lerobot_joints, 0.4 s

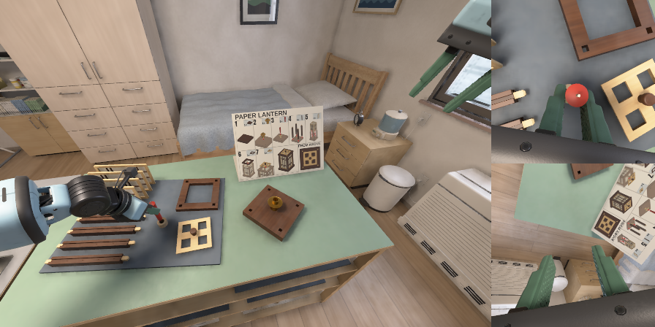R joints 124 56 -62 105 -84 116 -86, 441 -326 494, 34 -1 -94, 66 71 23, 44. L joints 98 65 -103 112 65 -46 -152, 498 294 106, 42 -23 -88, -47 -88 0, 19. Torso joints 478. Base. Camera 147 -2 607, 75 -2 -66, -2 -100 0
{"right_j1.pos": 124.1, "right_j2.pos": 56.5, "right_j3.pos": -61.9, "right_j4.pos": 105.0, "right_j5.pos": -84.2, "right_j6.pos": 116.0, "right_j7.pos": -85.8, "right_grip.pos": 40, "left_j1.pos": 98.2, "left_j2.pos": 65.4, "left_j3.pos": -103.2, "left_j4.pos": 112.3, "left_j5.pos": 64.8, "left_j6.pos": -45.8, "left_j7.pos": -151.8, "left_grip.pos": 17, "t1.pos": 478.2, "forward.pos": 0.0, "left.pos": 0.0, "turn_left.pos": 0.0}

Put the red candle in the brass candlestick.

{"right_j1.pos": 124.2, "right_j2.pos": 56.5, "right_j3.pos": -61.9, "right_j4.pos": 105.0, "right_j5.pos": -84.2, "right_j6.pos": 116.1, "right_j7.pos": -85.8, "right_grip.pos": 40, "left_j1.pos": 101.4, "left_j2.pos": 65.9, "left_j3.pos": -104.6, "left_j4.pos": 113.4, "left_j5.pos": 66.8, "left_j6.pos": -46.8, "left_j7.pos": -152.1, "left_grip.pos": 1, "t1.pos": 478.0, "forward.pos": 0.0, "left.pos": 0.1, "turn_left.pos": 0.0}
